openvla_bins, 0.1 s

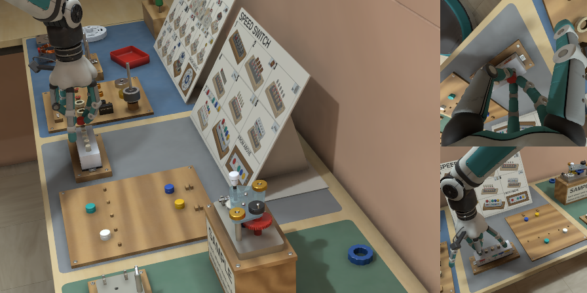R -319 -68 1664, 7 86 50, 96 -20 21, 12, tips 0 -16 146, 96 -31 142, 7 9 146, -9 12 146, -90 -29 145. Camera 1642, -6 -86 -50

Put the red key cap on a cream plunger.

128 128 128 128 128 128 1 128 128 128 125 129 129 128 128 128 128 128 128 128 128 128
